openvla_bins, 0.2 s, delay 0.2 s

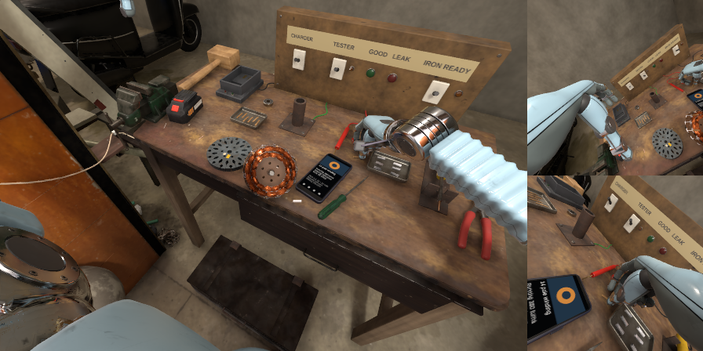R 264 -68 637, 0 66 75, 9 -75 66, 13, tips 16 74 126, 25 104 128, 7 103 127, -9 63 71, -20 61 62. L -149 -272 351, 0 65 76, -50 66 -57, 108, tips 16 -23 126, 25 -155 127, 6 -155 127, -11 -156 122, -28 -156 103. Camera 1223, 0 -65 -76

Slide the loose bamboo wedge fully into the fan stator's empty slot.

128 129 128 128 128 128 29 128 129 128 128 128 128 128 128 128 128 128 128 128 128 128 128 128 128 128 128 128 255 128 128 128 128 128 128 128 128 128 128 128 128 128 128 128
